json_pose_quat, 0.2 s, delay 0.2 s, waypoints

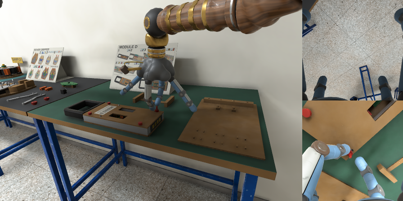R 525 -213 62, 7 11 -99, 100 -3 6, 22, tips 0 -21 179, 146 0 157, 0 21 179, -146 0 158. L 249 868 216, 0 0 -100, 0 -100 0, 195, tips 0 110 179, 110 0 179, 0 -110 179, -110 0 179. Base. Camera -25 -467 306, 84 41 -35, 42 -91 -6
{"right": {"position": [0.525, -0.213, 0.062], "rotation": [0.017, -0.714, -0.697, -0.062], "gripper": 0.022, "thumb": [0.000, -0.021, 0.179], "index": [0.146, 0.000, 0.157], "middle": [0.000, 0.021, 0.179], "ring": [-0.146, 0.000, 0.158]}, "left": {"position": [0.249, 0.868, 0.216], "rotation": [0.000, 1.000, 0.000, -0.001], "gripper": 0.195, "thumb": [0.000, 0.110, 0.179], "index": [0.110, 0.000, 0.179], "middle": [0.000, -0.110, 0.179], "ring": [-0.110, 0.000, 0.179]}, "base": [0.000, 0.000, 0.000]}

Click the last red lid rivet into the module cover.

{"right": {"position": [0.526, -0.211, 0.061], "rotation": [0.003, -0.715, -0.699, -0.015], "gripper": 0.010, "thumb": [0.000, -0.014, 0.179], "middle": [0.000, 0.014, 0.179]}}
